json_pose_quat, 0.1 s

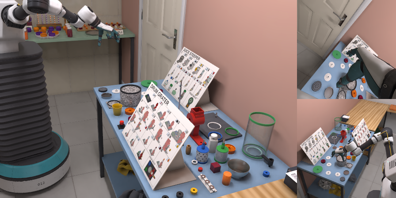R 500 -365 318, 14 -3 -99, 99 -10 14, 96, tips 15 -12 123, 23 106 124, 6 106 125, -10 40 66, -21 39 59. Base. Camera -221 -1973 822, 48 75 -45, 85 -52 4
{"arm": {"position": [0.500, -0.365, 0.318], "rotation": [0.056, 0.740, 0.669, 0.041], "gripper": 0.096, "thumb": [0.015, -0.012, 0.123], "index": [0.023, 0.106, 0.124], "middle": [0.006, 0.106, 0.125], "ring": [-0.010, 0.040, 0.066], "little": [-0.021, 0.039, 0.059]}, "base": [0.000, 0.000, 0.000]}

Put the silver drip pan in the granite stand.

{"arm": {"position": [0.503, -0.393, 0.316], "rotation": [0.077, 0.759, 0.644, 0.058]}}
